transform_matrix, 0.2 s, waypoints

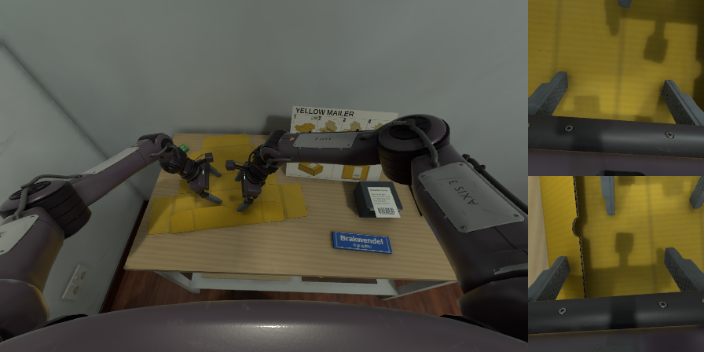R 522 88 58, 1 46 -89, 99 12 7, 110. L 572 175 18, 7 -51 -86, -99 -13 0, 109. Base. Head 0 54. Camera 126 1 719, 58 0 -81, 0 -100 0
right matrix: -0.140 0.990 0.008 0.522 0.880 0.121 0.459 0.088 0.453 0.071 -0.889 0.058; gripper: 0.110
left matrix: 0.109 -0.992 0.068 0.572 -0.851 -0.129 -0.509 0.175 0.513 -0.002 -0.858 0.018; gripper: 0.109
base: 0.000 0.000 0.000
head: 0.001 0.949

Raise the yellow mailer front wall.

right matrix: -0.148 0.989 0.023 0.526 0.881 0.121 0.458 0.088 0.450 0.088 -0.889 0.050
left matrix: 0.104 -0.993 0.063 0.566 -0.857 -0.121 -0.501 0.174 0.505 -0.002 -0.863 0.005; gripper: 0.110
head: 0.002 0.950
